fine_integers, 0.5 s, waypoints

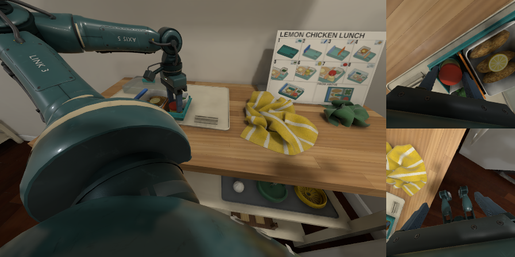R 416 -18 247, 0 0 -100, 0 -100 0, 110. L 246 478 54, -1 0 -100, -3 100 0, 57. Base. Head 58 42. Camera 74 71 321, 39 63 -67, 85 -53 0
41612,-1807,24723,-31415,7,2,11000,24564,47803,5366,457,-31326,-49,5679,0,0,0,10119,7316

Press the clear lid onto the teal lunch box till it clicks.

41607,-1806,24728,-31420,9,-4,11000,24512,49605,8866,388,-31359,-55,5279,-25,-28,3,10117,7315
